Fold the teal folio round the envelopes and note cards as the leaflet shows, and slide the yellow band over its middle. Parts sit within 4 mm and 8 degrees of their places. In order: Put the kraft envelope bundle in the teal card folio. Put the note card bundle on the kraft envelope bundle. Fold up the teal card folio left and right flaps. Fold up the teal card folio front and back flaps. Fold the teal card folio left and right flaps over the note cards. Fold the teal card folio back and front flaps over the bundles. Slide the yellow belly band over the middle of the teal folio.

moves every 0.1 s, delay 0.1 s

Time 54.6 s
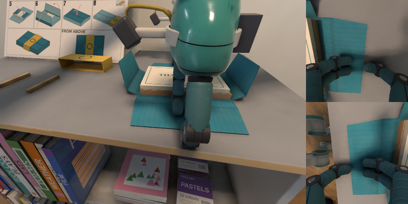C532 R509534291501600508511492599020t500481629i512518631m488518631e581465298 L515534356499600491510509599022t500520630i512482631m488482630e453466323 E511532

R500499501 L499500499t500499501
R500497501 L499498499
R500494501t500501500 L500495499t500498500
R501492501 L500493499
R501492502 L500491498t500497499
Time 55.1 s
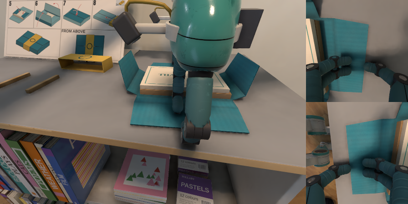C532 R509533291501600508511491599021t500480631i512518631m488518631e581464298 L515533355499600491510509599022t500521631i512482631m488482630e452465323 E511532

R500492503t500502499 L500491497t500497498
R500490506t500503499 L500491495t500496498
R501488508t500503498 L499490493500501500500
R501488510t500505498 L499488490t500495497
R501488513t500506497 L499488487
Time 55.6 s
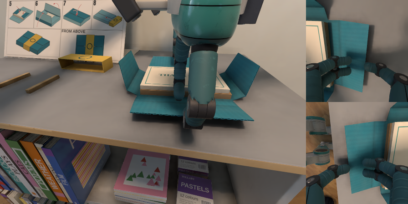C532 R509528292501600508511492599024t500477631i512518631m488518631e582461297 L515527354499600491510509599023t500522631i512482631m488482630e451462323 E511532

R502489515t500508497 L499490485t500493496
R502491517t500509496 L498493484t500492496
R502493518 L498494484t500492497
R502496518t500507498 L498496484
R502498515 L498498486t500497501
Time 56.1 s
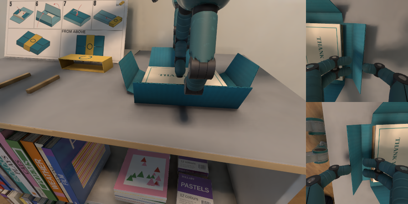C532 R510521299501600508511492599019t500482627i512518631m488518631e584457297 L514521347499600492511508599018t500517627i512482631m488482630e446458324 E511532

R501499512 L498499489t500500502e496495500
R501500507t500499503 L499500494t500502502
Rt500497503 Lt500503503
Rt500496503 Lt500504503
Rt500495503 Lt500504503
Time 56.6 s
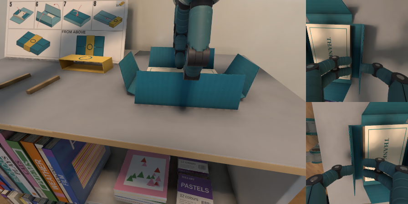C532 R510520303501600508511492599015t500486627i512518631m488518631e584457296 L514520343499600491511509599016t500515627i512482631m488482630e444457323 E511532

Lt500504503
Rt500495504 Lt500504503
R500502500 L500502500t500504503
R500500497t500495504 L500500503t500504503
R499499491501500500500 L501499509498500500500t500504503
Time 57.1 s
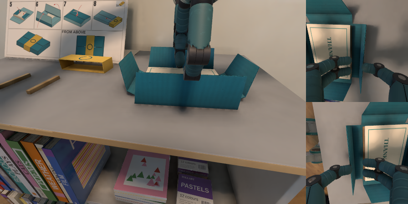C532 R510520303501600508511491599019t500482628i512518631m488518631e584457296 L514520343499600491511509599019t500518628i512482631m488482630e444456323 E511532

R498502481504500500500 L503502520496500500500
R497508473506500499500t500501500 L504508527494500501500t500499500
R497516473506500499500t500502499 L503517526494500501500t500498499
R497523480506500500500t500502498 L502523519494500501500t500498498
R499525490505500500500e491513503 L501525510496500500500
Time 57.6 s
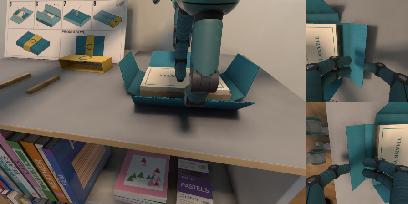C532 R509523293502599516511484598022t500479631i512518631m488518631e581458297 L515523353498599483511517598021t500520631i512482631m488482630e453461323 E511532

R500521500 L500522500498500500500
R501513510 L499513490
R502505517499500500500 L498504483502500500500
R503497522498500500500 L497497479503500500500
R502492522497500500500 L497493478503500500500
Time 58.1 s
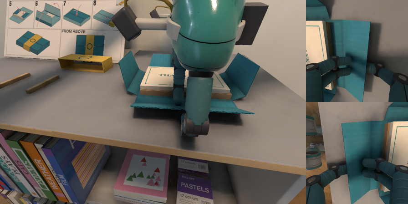C532 R509532295502598520511480597020t500481630i512518631m488518631e580463298 L514532351498598480511521597020t500519629i512482631m488482630e454466322 E511532

R502492518497500501500 L498492482503500500500
R501495512498500501500 L499494488
R501497506t500501500 L500497494
L500499498500499499500
Lt500499500
